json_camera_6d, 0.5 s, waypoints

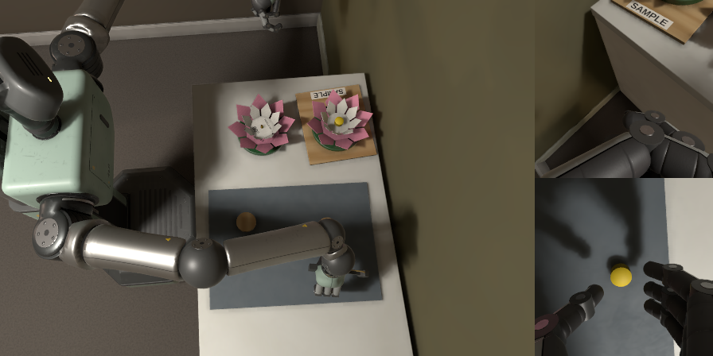R 163 279 1201, 0 39 92, -7 92 -39, 42, tips 0 -31 145, 23 29 147, 0 29 147, -23 29 147. L 48 -505 1408, 54 58 61, -67 73 -10, 0, tips 0 8 133, 23 39 43, 0 15 56, -23 40 39. Base. Camera 1291, 0 -31 -95
{"right": {"position": [0.163, 0.279, 1.201], "rotation": [0.998, 0.062, -0.022, -0.066, 0.919, -0.389], "gripper": 0.042, "thumb": [0.000, -0.031, 0.145], "index": [0.023, 0.029, 0.147], "middle": [0.000, 0.029, 0.147], "ring": [-0.023, 0.029, 0.147]}, "left": {"position": [0.048, -0.505, 1.408], "rotation": [0.508, 0.359, -0.783, -0.675, 0.731, -0.103], "gripper": 0.000, "thumb": [0.000, 0.008, 0.133], "index": [0.023, 0.039, 0.043], "middle": [0.000, 0.015, 0.056], "ring": [-0.023, 0.040, 0.039]}, "base": [0.000, 0.000, 0.000]}

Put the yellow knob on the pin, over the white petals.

{"right": {"position": [0.164, 0.288, 1.234], "rotation": [0.998, 0.059, -0.029, -0.066, 0.922, -0.382], "gripper": 0.042, "thumb": [0.000, -0.031, 0.145], "index": [0.023, 0.030, 0.147], "middle": [0.000, 0.029, 0.147], "ring": [-0.023, 0.029, 0.147]}, "left": {"position": [0.048, -0.505, 1.407], "rotation": [0.508, 0.358, -0.783, -0.675, 0.731, -0.104], "gripper": 0.000, "thumb": [0.000, 0.003, 0.132], "index": [0.023, 0.012, 0.022], "middle": [0.000, -0.002, 0.024], "ring": [-0.023, 0.005, 0.019]}, "base": [0.000, 0.000, 0.000]}
